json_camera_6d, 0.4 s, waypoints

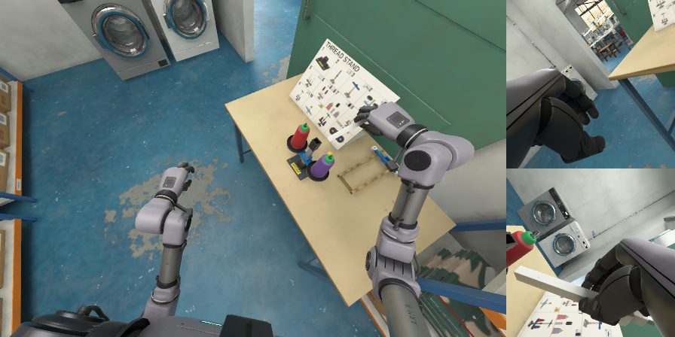R 354 -151 553, 1 -24 97, -61 -77 -18, 8, tips 15 36 124, 21 59 126, 5 59 125, -12 43 55, -28 40 51. L -247 31 661, 1 -4 100, -10 99 4, 25, tips 15 -27 124, 22 -67 125, 5 -67 125, -11 -40 66, -27 -38 59. Base. Head 9 67. Camera 739, 0 -40 -92
{"right": {"position": [0.354, -0.151, 0.553], "rotation": [-0.789, 0.594, 0.155, -0.614, -0.769, -0.180], "gripper": 0.008, "thumb": [0.015, 0.036, 0.124], "index": [0.021, 0.059, 0.126], "middle": [0.005, 0.059, 0.125], "ring": [-0.012, 0.043, 0.055], "little": [-0.028, 0.040, 0.051]}, "left": {"position": [-0.247, 0.031, 0.661], "rotation": [0.995, 0.103, -0.008, -0.102, 0.994, 0.037], "gripper": 0.025, "thumb": [0.015, -0.027, 0.124], "index": [0.022, -0.067, 0.125], "middle": [0.005, -0.067, 0.125], "ring": [-0.011, -0.040, 0.066], "little": [-0.027, -0.038, 0.059]}, "base": [0.000, 0.000, 0.000], "head": [0.160, 1.163]}

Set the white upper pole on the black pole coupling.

{"right": {"position": [0.322, -0.167, 0.520], "rotation": [-0.483, 0.815, 0.320, -0.874, -0.431, -0.223], "gripper": 0.000, "thumb": [0.019, 0.065, 0.110], "index": [0.020, 0.042, 0.119], "middle": [0.005, 0.045, 0.119], "ring": [-0.012, 0.043, 0.056], "little": [-0.027, 0.040, 0.051]}, "left": {"position": [-0.247, 0.031, 0.660], "rotation": [0.995, 0.103, -0.008, -0.102, 0.994, 0.037], "gripper": 0.024, "thumb": [0.015, -0.027, 0.124], "index": [0.022, -0.067, 0.125], "middle": [0.005, -0.067, 0.125], "ring": [-0.012, -0.041, 0.066], "little": [-0.027, -0.038, 0.059]}, "base": [0.000, 0.000, 0.000], "head": [0.160, 1.163]}
